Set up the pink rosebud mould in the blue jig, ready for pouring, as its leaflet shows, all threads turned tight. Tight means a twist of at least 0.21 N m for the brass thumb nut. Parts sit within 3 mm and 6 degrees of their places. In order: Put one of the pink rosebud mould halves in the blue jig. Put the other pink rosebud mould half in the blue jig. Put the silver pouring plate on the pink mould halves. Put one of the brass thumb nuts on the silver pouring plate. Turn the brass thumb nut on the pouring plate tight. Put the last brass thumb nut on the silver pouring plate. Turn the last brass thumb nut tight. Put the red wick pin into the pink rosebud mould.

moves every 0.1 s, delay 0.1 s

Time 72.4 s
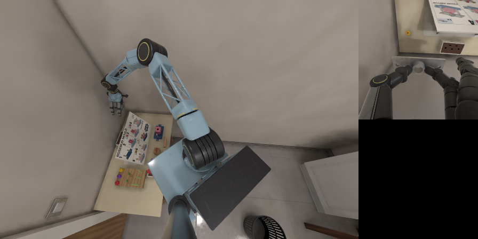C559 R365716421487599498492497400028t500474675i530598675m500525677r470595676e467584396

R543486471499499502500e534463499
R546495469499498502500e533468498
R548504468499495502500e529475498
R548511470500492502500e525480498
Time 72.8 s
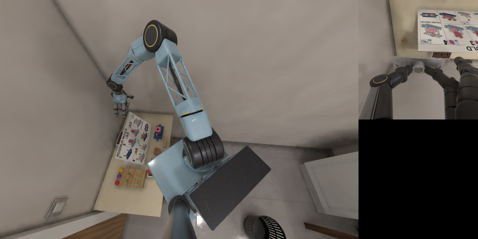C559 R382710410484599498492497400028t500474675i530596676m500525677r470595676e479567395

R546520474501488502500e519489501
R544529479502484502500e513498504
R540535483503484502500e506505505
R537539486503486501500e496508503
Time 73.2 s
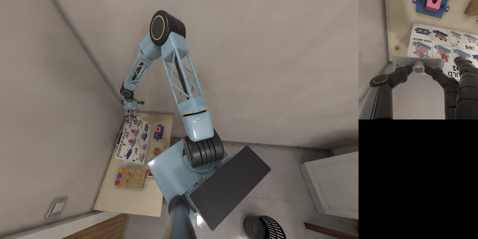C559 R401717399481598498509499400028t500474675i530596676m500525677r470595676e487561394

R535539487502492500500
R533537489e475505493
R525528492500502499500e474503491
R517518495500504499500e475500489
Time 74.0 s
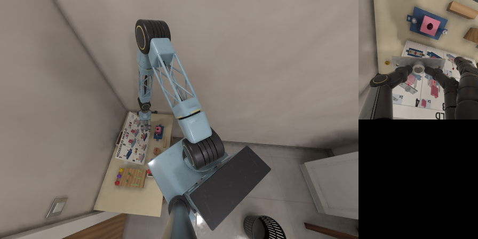C559 R422741391480598499516502401028t500474675i530596676m500525677r470595676e468563387

R514515496499507498500e462508477
R522522496499511498500e458515477
R523526494499513498500
R522528494500512498500
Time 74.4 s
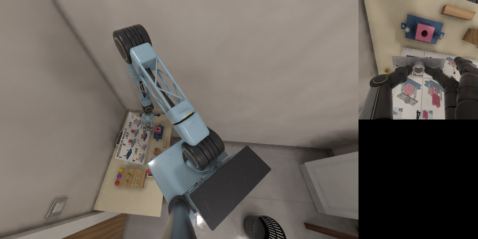C559 R427747389482598499505500400028t500474675i530596676m500525677r470595676e450565376

R521526496500509499500
R516520499
R509513499
R504506499
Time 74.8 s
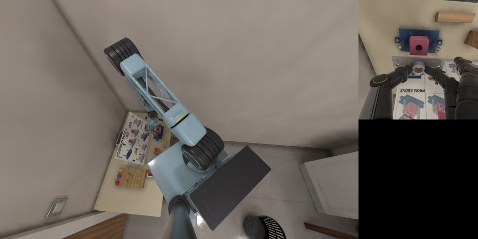C559 R436758388483598501491499400028t500474675i530596676m500525677r470595676e440576373

hold
hold
hold
R500500500
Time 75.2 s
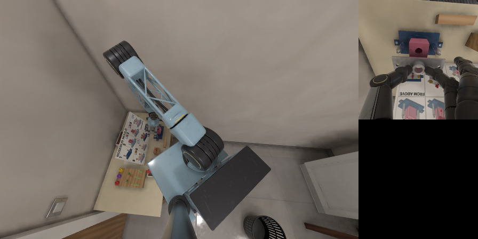C559 R437760388483598501492500400028t500474675i530596676m500525677r470595676e439578373

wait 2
R505500500
R510500499
R516500499
R517500499500500499500
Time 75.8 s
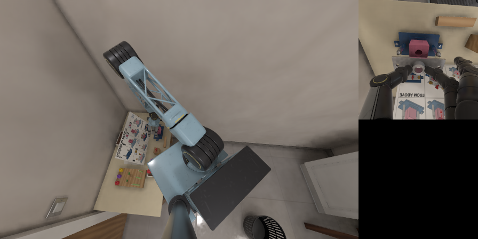C559 R439760387483599501492500400028t500474675i530596676m500525677r470595676e439578373

R514502499
R508503500
R504502500
R501501500
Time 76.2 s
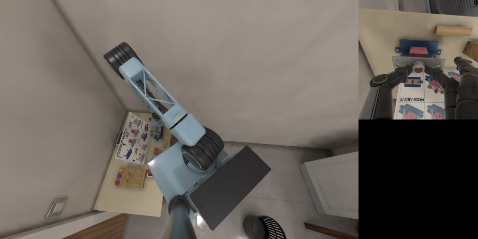C559 R444761387484599501492500400028t500474675i530596676m500525677r470595676e438579373

hold
hold
hold
R500501500
R500503500
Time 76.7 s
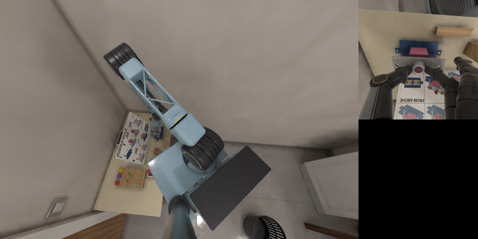C559 R444761387484599501492500400028t500474675i530596676m500525677r470595676e438580373

R500505500
R501505500
R501504500
R500504499
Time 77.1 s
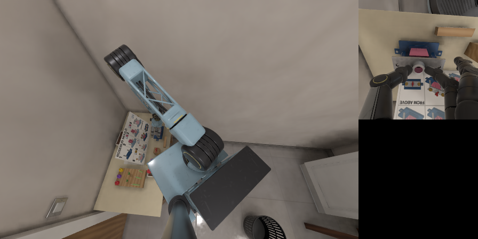C559 R445763387484599501492500400028t500474675i530596676m500525677r470595676e437582373

R500504499
R500505500
R500504500
R500504500
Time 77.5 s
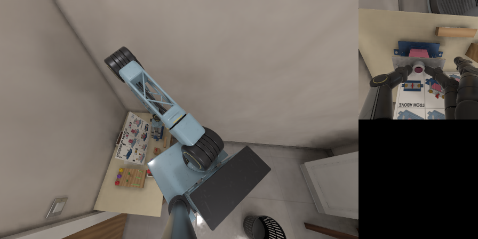C559 R444765387484599501492500400028t500474675i530596676m500525677r470595676e436584374

hold
R500499500
hold
hold
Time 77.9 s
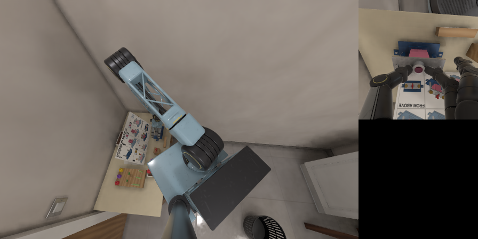C559 R444766387484599501492500400028t500474675i530596676m500525677r470595676e436585373

hold
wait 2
R501500500500500501500t500510497m500482494
Rt500504499m500493498
R501500500501500502500t500499500m500501500
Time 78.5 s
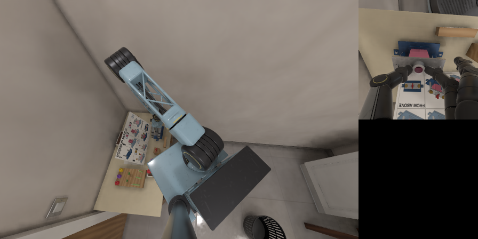C559 R444766387483599501492500400028t500474675i530596676m500525677r470595676e436585374

R500500500
R500499499500500502500t500499500
Rm500501500
R501497500500500499500t500498500m500502500
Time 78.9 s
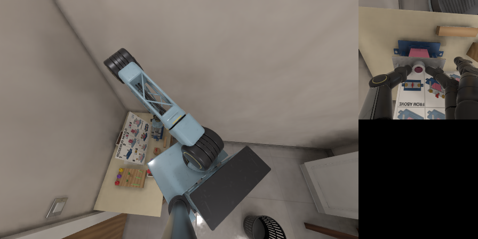C559 R444765387481598502492500400032t500472675i530596676m500527678r470595676e436585373

R500494500500500497500t500497500m500503500
R501487500
R502482500i500511495m500501500r500511494
R502481501t500498500i500517491r500517491
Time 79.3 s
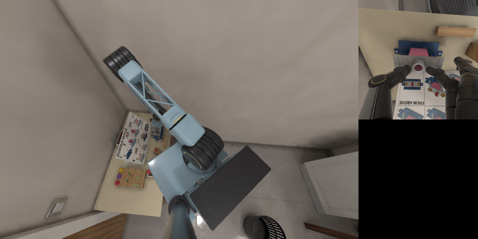C559 R445763387483599502492500400037t500470676i530596676m500530678r470595676e437582373

R501486500i500517490r500517491
R500492500i500515489r500516490
Rt500499500i500513490r500514489
Ri500510492r500511491
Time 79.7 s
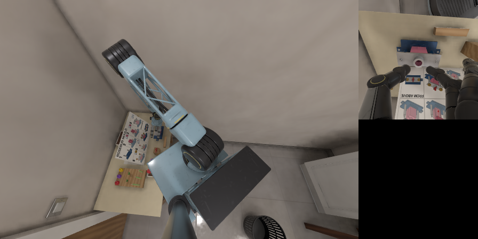C559 R445757387483599502492500400039t500468676i530614666m500530678r470613666e439576372

R500500500i500507495r500507494
R500498501
R499491506500500499500
R498481512500501499500r500501499
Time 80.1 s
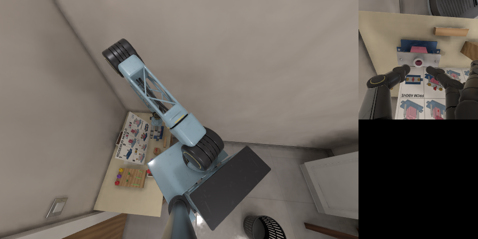C559 R445756387483599502492500400039t500468676i530624657m500530678r470624658e439575372

R493470519500503500500
R488463525500504500500
R481462530501507501500
R475464532502510502500e553471518
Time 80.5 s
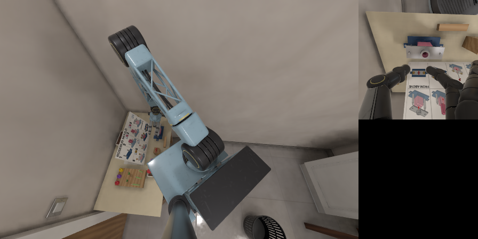C559 R442745394484599503488501401039t500468676i530625657m500530678r470624657e453563376

R465467532502514504500
R458470533502517505500
R455473534502519506500
R452474534502520507500
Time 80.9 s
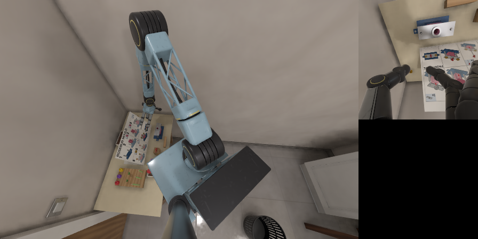C559 R429731408481598509469503405039t500468676i530625657m500530678r470625657e472554383

R450475533502520507500
R449477532502519506500
R448483532501518505500
R446490531500517504500
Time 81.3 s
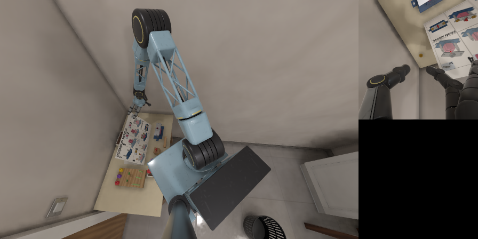C559 R409721423476595518443501418039t500468676i530625657m500530678r470625657e472553383

R447505525498514499500
R450521518496510494500e472546512
R460538508494504489500e460554506
R470548498493499486500e452557497
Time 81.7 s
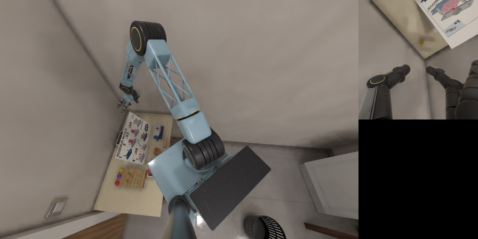C559 R387722434482596519427500432039t500468676i530625657m500530678r470625657e465566387

R480554492492495486500e452559492
R486555492492494488500e455561489
R491554497493495491500e467560492
R495552501495496495500
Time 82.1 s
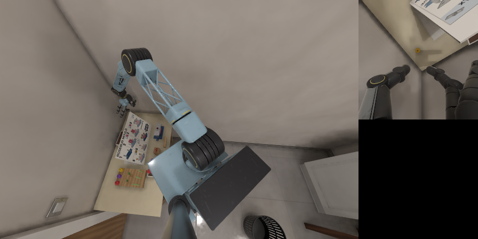C559 R378743432500600507431505428039t500468676i530625657m500530678r470625657e446592386

R501549505497497499500
R507546508498498503500
R509543509499498505500
R507541507500499505500
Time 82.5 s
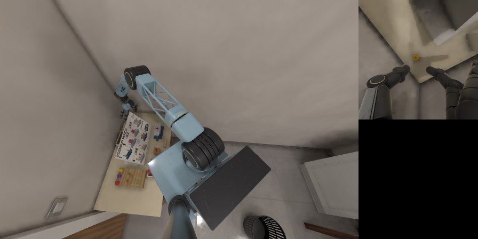C559 R377764433504600500434503425039t500468676i530625657m500530678r470625657e443614387

R504534505
R501525501
R500514500
R500506500
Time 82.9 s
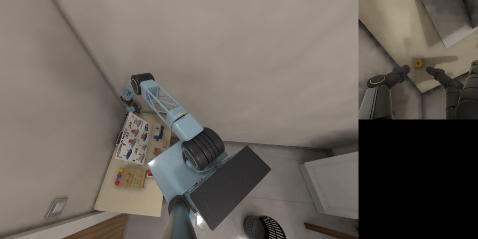C559 R379779435500600499435500424039t500468676i530625657m500530678r470625657e445627389

hold
R500500500
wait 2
R500501500m500499500
R500503500t500504499i500498501m500494499r500498502
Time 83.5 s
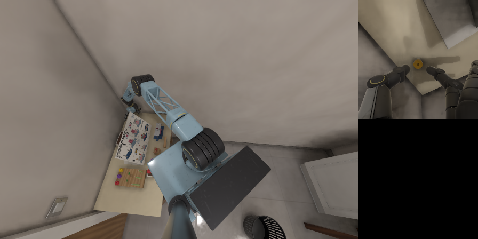C559 R379780436500600500435500424039t500468676i530625657m500530678r470625657e445628389

R500505500t500501500i500500499m500499500r500500501
R501506500500499500500t500502500i500500499m500497500
R501506501t500500501i500502499m500501501
R501506501i500501500
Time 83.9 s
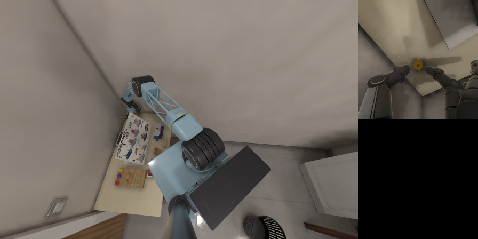C559 R379782436500600500435500424035t500469675i530623657m500528678r470625657e445630389

R500506500r500501499
R500506500i500499501
R500506500
R500506500r500502498
